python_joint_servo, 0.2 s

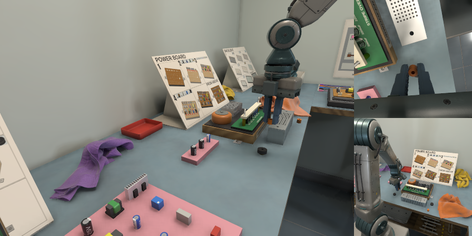R joints 9 10 21 131 -6 40 -62, 409 66 893, 1 0 -100, -98 20 -1, 14. Torso joints 442. Base. Camera 309 660 1105, 56 -76 -35, -81 -58 -4
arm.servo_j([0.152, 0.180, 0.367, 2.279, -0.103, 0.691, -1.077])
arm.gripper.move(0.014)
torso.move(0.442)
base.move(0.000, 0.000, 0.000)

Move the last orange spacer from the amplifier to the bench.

arm.servo_j([0.101, 0.287, 0.325, 2.329, -0.181, 0.540, -0.946])
arm.gripper.move(0.009)
